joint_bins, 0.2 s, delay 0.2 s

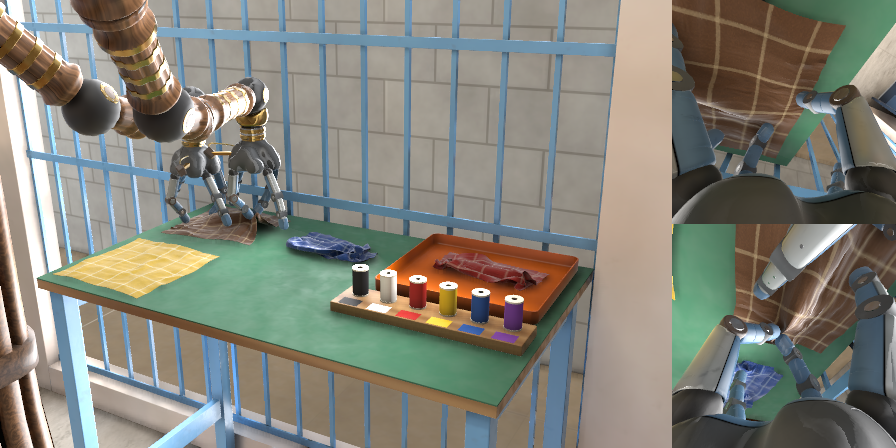R joints -33 40 24 52 -15 -90 36, 762 26 33, 0 0 -100, 93 -38 0, 0, tips 0 -22 175, 116 0 177, 0 -4 172, -115 0 177. L joints -32 41 60 61 -35 -85 -40, 765 213 -2, 0 0 -100, -93 38 0, 55, tips 0 37 179, 146 0 158, 0 -37 179, -146 0 157. Torso joints 515. Base. Camera -658 -1056 618, 81 49 -33, 51 -86 -2

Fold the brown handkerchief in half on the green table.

128 128 128 128 128 128 128 0 128 128 128 128 128 128 128 128 128 128 128 128 128 128 128 128 128 128 128 54 128 121 125 125 128 131 128 136 125 132 128 131 128 128 128 128
